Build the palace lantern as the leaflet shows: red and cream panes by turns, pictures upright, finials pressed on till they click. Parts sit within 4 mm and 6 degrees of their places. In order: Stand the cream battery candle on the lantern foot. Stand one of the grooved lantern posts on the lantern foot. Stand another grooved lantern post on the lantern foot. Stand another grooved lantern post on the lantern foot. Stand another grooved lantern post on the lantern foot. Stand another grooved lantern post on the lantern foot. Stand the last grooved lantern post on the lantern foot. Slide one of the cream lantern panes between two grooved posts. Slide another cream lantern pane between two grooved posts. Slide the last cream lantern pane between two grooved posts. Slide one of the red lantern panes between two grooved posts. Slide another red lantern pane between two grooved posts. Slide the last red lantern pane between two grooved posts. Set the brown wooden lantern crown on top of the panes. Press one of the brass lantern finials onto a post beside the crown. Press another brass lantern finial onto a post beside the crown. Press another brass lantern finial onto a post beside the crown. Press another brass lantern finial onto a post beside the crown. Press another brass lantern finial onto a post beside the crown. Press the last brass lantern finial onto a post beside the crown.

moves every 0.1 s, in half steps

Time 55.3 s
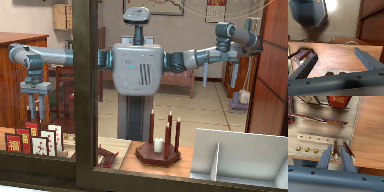C517 R378633579500600500401500515032e332567651 L593589594500600500600500505128e648544654

R500498503500500500468
hold
hold
hold
R502492501
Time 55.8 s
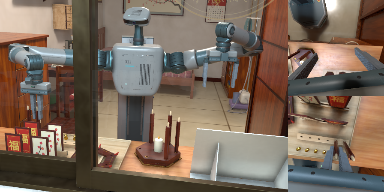C517 R378633580500600500401500515017e332567651 L593589594500600500600500505128e648544654

R502480501
R502456501
R504426501e505474494
R517414498e509464486
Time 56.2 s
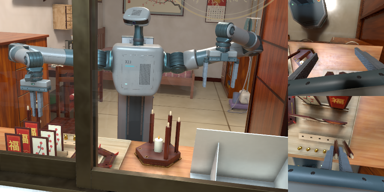C517 R378628579500600500401500515017e332566651 L593589594500600500600500505128e648544654

R539420491
R572444482500492500500
R607472471500482500500
R637492463500470500500e557448397
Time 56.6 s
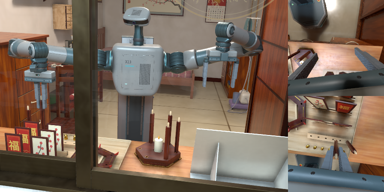C517 R387618577500600500401500512017e336559644 L593589594500600500600500505128e648544654

R657506458500464500500e571446382
R665510457500460500500e586446374
R671512457498458499500
R671512457500458497500
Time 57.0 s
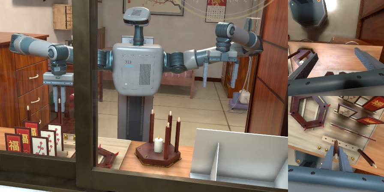C517 R410619570499600501400499492017e347551626 L593589594500600500600500505128e648544654

R672508455500458497500
R672506455500458497500e622474380
R672502455498456499500e630476387
R672500455498456499500e636480395
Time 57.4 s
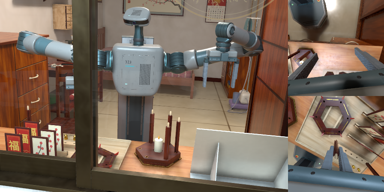C517 R436621563499600501404499470017e365546607 L593589594500600500600500505128e648544654

R672498455498456499500e640486403
R672500455500458497500e648494409
R670498454500458497500e651500418
R670500454500458497500e655506426
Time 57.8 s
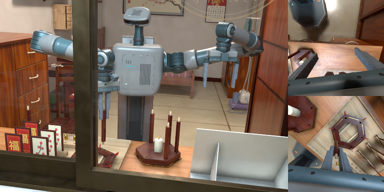C517 R463621556499600501414500450017e387544593 L593589594500600500600500505128e648544654

R670500454497458497500e660510435
R669502456497458497500
R668502454497458497500
R654504458498462499500
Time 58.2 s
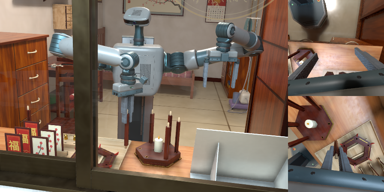C517 R489621549499600501427500432017e412546584 L593589594500600500600500505128e648544654

R636504464498470499500
R603510473498478499500
R567516482
R535518490
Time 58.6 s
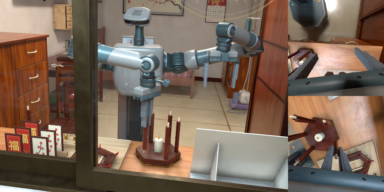C517 R507623544499600501437500422017e431549580 L593589594500600500600500505128e648543654

R514514496
hold
hold
hold
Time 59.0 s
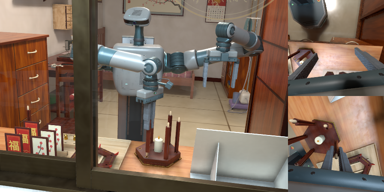C517 R509625543500600500438500422017e433551580 L593589594500600500600500505128e648543654

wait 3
R496498502
hold
R496498502
R496498502
hold
hold
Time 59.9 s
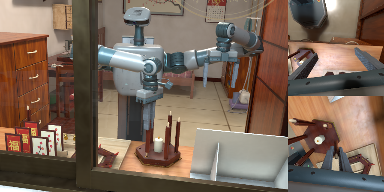C517 R509625543500600500438500422017e432551580 L593589594500600500600500505128e648544654

R496504502
R496512502
R496520502
R496526502
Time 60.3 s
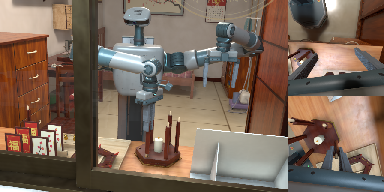C517 R509627543500600500438500422017e432551580 L593589594500600500600500505128e648544654

R497526503
R496526502
hold
hold
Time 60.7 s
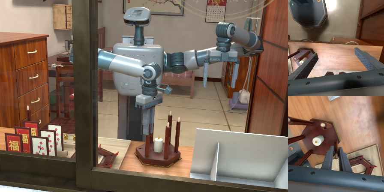C517 R509631543500600500438501422017e432554579 L593589594500600500600500505128e648544654

R497502503
hold
hold
R499500502500500500515
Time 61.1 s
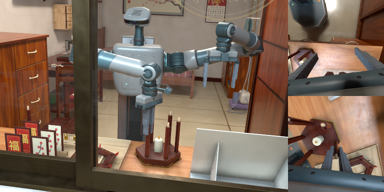C517 R509631543500600500438500422018e432554579 L593589594500600500600500505128e648543654

R499496502
R499486502
R497468503
R497434503
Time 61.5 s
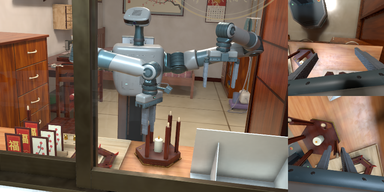C517 R509629543500600500438500422032e432553579 L593589594500600500600500505128e648544654

R495404503
R485394506e497442516
R465402510500502500500
R431432521500508500500
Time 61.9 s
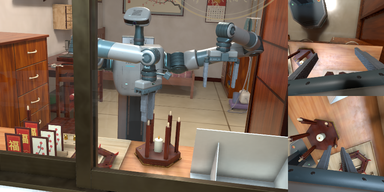C517 R506614543500600500438500422032e430545582 L593589594500600500600500505128e648543654

R392462530500516500500
R358484540500526500500
R334496547502534501500
R323498551502538501500
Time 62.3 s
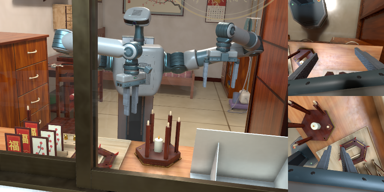C517 R486611549500600499428500431032e412541585 L593589594500600500600500505128e648543654

R319500553502540501500e335496558
R318502554502540501500e337500568
R318502554503542500500e340506578
R315504554503542500500e345512587
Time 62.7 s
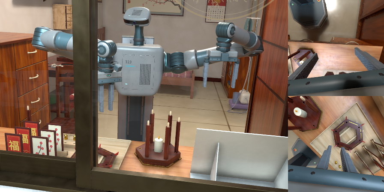C517 R459611556500600500415500448032e386540595 L593589594500600500600500505128e649544654

R316502553503542500500
R316502553502542501500
R316502553502542501500
R316502553502542501500e373536616
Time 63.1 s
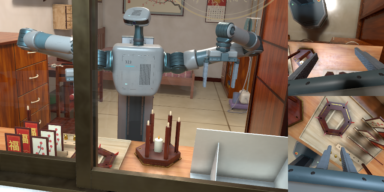C517 R431612564501600500405501468032e363544611 L593589594500600500600500505128e649544654

R316504553502542501500e382540621
R316502553502542501500e392544624
R318504554502542501500e402552624
R317502551500542503500e414558623
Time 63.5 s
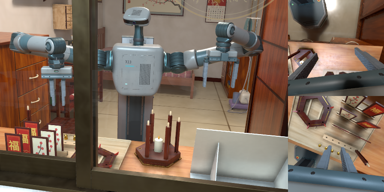C517 R403612571501600500401501489032e345550630 L593589594500600500600500505128e649544654

R317502551500540503500e424560624
R323504551500540503500
R334508547502536501500
R366530540502528501500
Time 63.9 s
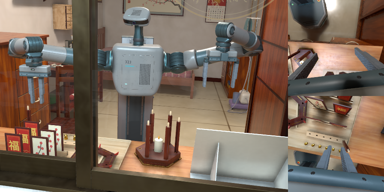C517 R377613578501600500400501509032e334560649 L593589594500600500600500505128e648544654

R400554529
R441582518
R470598509
R488592505
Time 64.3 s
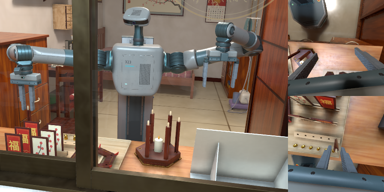C517 R367625581501600500401501515032e330568657 L593589594500600500600500505128e648544654

R497574503
R500544503
hold
R500506503
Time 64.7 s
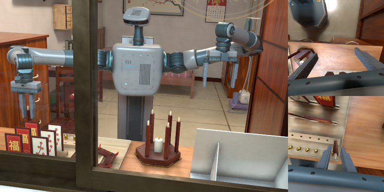C517 R366633581500600500401500515032e330570658 L593589594500600500600500505128e648544654

hold
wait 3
R502498501
R504498501
hold
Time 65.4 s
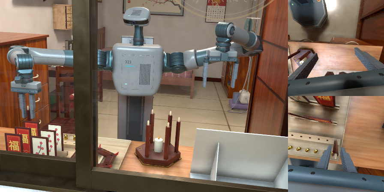C517 R367633581500600500401500515032e330570658 L593589594500600500600500505128e648544654

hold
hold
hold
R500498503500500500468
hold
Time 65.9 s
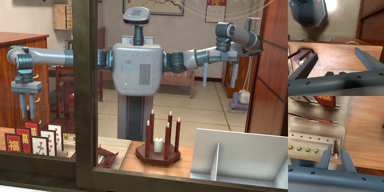C517 R367633581500600500401500515017e330570658 L593589594500600500600500505128e648544654

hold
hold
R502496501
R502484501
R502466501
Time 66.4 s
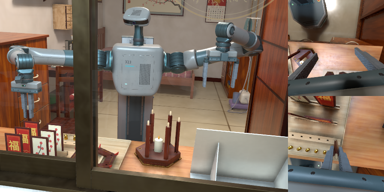C517 R367632581500600500401500515017e330570658 L593589594500600500600500505128e648544654

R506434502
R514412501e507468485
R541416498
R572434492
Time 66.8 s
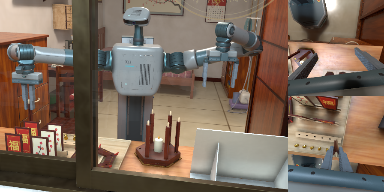C517 R370621581500600500401500515017e330567656 L593589594500600500600500505128e648544654

R614464485
R649484480
R673500479500500500500e554440391
R684506478e567434381
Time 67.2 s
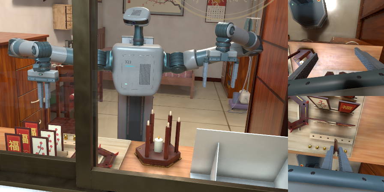C517 R391618577499600500401499515017e336559644 L593589594500600500600500505128e648544654

R687508478
R690508478
R690508478
R690508478e617452368
